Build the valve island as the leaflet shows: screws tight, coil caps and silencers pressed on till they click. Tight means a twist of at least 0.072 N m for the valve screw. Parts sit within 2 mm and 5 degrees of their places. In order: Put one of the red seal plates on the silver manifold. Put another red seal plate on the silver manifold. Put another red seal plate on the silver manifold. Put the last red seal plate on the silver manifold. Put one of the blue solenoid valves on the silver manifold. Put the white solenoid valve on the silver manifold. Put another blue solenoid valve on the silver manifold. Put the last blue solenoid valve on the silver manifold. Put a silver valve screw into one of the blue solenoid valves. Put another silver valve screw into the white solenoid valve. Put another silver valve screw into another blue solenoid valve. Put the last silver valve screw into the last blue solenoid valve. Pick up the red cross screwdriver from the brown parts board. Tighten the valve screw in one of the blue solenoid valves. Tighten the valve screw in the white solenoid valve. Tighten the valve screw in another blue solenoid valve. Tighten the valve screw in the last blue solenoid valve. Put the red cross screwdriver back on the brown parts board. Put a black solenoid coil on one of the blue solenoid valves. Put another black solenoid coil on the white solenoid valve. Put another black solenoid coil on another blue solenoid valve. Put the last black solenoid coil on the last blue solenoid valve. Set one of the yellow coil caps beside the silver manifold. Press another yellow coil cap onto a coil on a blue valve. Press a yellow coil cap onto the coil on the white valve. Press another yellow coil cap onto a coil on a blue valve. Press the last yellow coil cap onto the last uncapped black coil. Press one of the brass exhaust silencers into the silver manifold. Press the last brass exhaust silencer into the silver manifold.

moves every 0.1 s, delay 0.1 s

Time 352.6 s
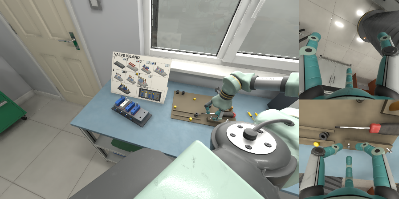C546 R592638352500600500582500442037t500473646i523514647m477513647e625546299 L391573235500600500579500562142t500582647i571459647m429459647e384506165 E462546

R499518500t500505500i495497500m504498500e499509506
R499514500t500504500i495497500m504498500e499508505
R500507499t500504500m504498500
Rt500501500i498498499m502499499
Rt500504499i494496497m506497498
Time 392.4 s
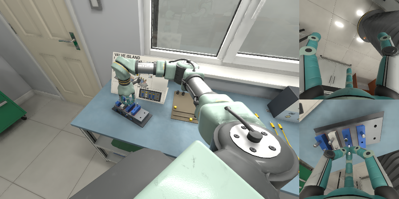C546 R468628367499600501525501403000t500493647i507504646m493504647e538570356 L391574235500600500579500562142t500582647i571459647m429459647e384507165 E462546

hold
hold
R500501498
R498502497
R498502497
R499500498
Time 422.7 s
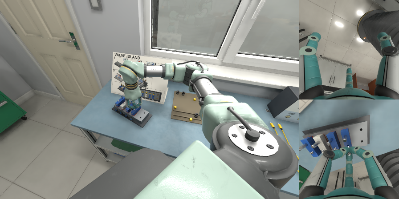C546 R477629360500600501526501403000t500493646i506504647m492505645e548572356 L391574235500600500579500562142t500582647i571459647m429459647e384507165 E462546

hold
R500500501
R500502501
hold
hold
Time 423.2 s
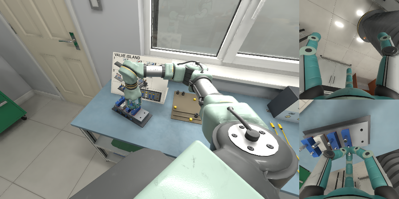C546 R477630361500600500526500403000t500493646i506504647m492505646e548572356 L391574235500600500579500562142t500582647i571459647m429459647e384507165 E462546

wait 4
Ri495497497m505497498
hold
hold
R501499501
hold
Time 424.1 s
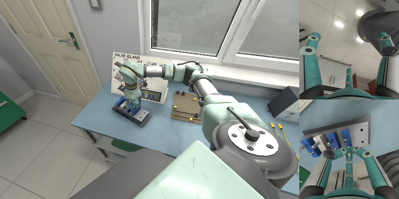C546 R477630361500600500526500403000t500493646i506504647m492505646e548572355 L391574235500600500579500562142t500582647i571459647m429459647e384507165 E462546

R501499501
hold
R501498500
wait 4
R501499499
R500499498
hold
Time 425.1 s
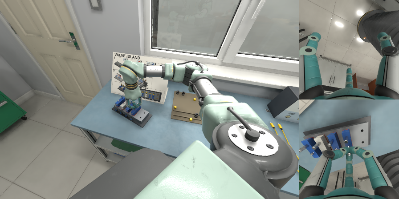C546 R477630361500600500526500403000t500493646i506504647m492505646e548572355 L391574235500600500579500562142t500582647i571459647m429459647e384507165 E462546

hold
R501499499
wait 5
R501500499
R501501499
hold
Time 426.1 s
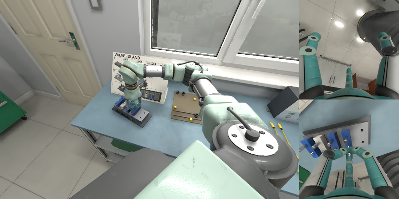C546 R477630361500600500526500403000t500493646i506504647m492505646e548572355 L391574235500600500579500562142t500582647i571459647m429459647e384507165 E462546

R501501500
R501501500
R501502500
R501503499
R500505499
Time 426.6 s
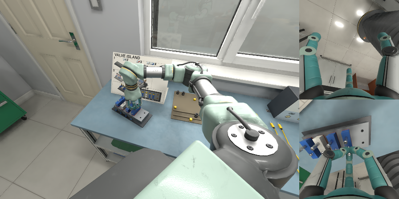C546 R477631361500600500526500403000t500493646i506504647m492505646e548573355 L391574235500600500579500562142t500582647i571459647m429459647e384507165 E462546

R500506499t499503499m505496497
R500506500
R501505500
R501504500
hold
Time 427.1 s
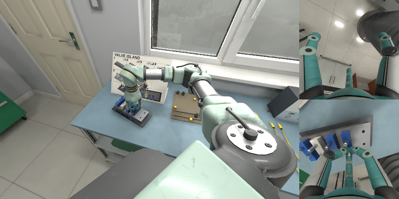C546 R477634361500600500526500403000t500493646i506504647m491505646e547574355 L391574235500600500579500562142t500582647i571459647m429459647e384507165 E462546

hold
hold
Rt500502499i496498498m504498498
Rt500501500i499500500m501499500
Rt500499500i501501500m499501500
Rt500497500i502501500m498501500
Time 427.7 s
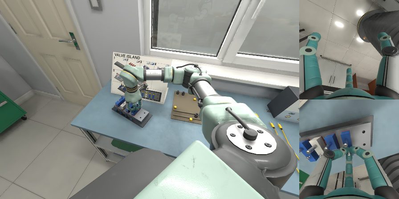C546 R477635361500600500526500403001t500492647i506504647m491505647e548575355 L391574235500600500579500562142t500582647i571459647m429459647e384507165 E462546

Rt500496500i503502500m497502500
Rt500494500i506503500m495503500
Rt500495500m497502500
Ri504502500m499501500
hold
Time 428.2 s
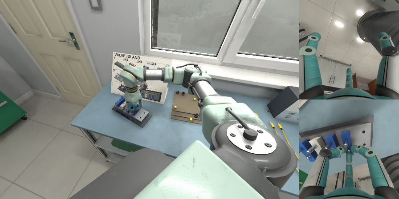C546 R477635361500600500526500403013t500485647i512507647m486508646e547575355 L391574235500600500579500562142t500582647i571459647m429459647e384507165 E462546

hold
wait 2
R501494499
R503481498
R507466494
R515454487
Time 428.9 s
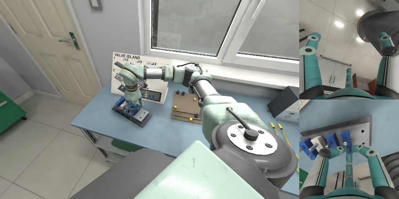C546 R478631361500600501526501403014t500485647i513508647m487508646e548574355 L391574235500600500579500562142t500582647i571459647m429459647e384507165 E462546

R521450480499500500500
R521456480
R516468485
R509483492
R504493497
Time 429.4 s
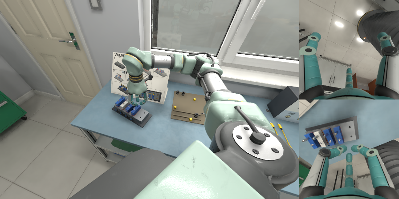C546 R485613354499600500526500403014t500485647i513508647m487508646e555563356 L391574235500600500579500562142t500582647i571459647m429459647e384507165 E462546

hold
hold
hold
B500499498
B497497490
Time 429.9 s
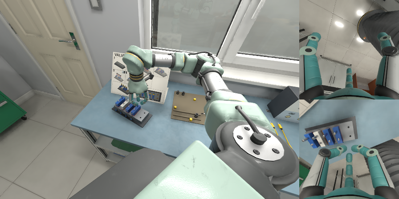C546 R485613354500600500526500403014t500485647i513508647m487508646e555562356 L391574235500600500579500562142t500582647i571459647m429459647e384507165 E462546

B493492477
B488487462
B485483449
B481480438
B478477430
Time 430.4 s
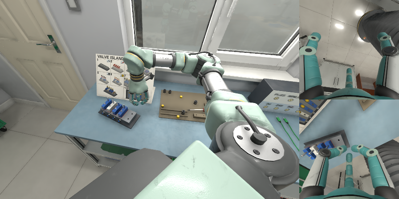C546 R486612354500600500526500403014t500485647i513508647m487508646e552562357 L392574235500600500579500562142t500582647i571459647m429459647e385507162 E462546

B477475425
B477475423
B477476425
B478478430
B481480439
